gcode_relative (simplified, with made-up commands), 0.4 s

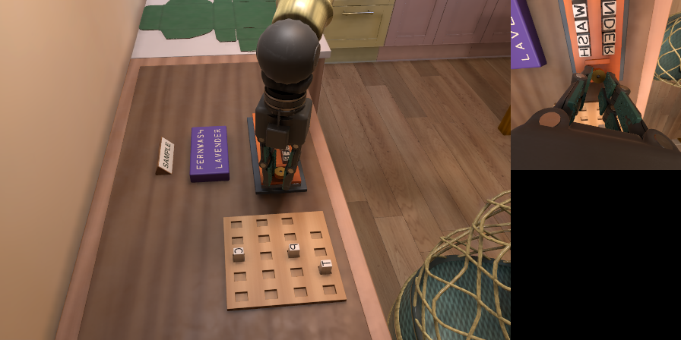R 666 100 58, 0 1 -100, -99 11 0, 22. Camera 630 606 555, 11 -71 -70, -99 -16 1

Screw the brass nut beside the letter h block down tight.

G91 G1 X6.6 Y-2.2 Z-0.1 A-0.1 B0.1 C-26.3 S0.5
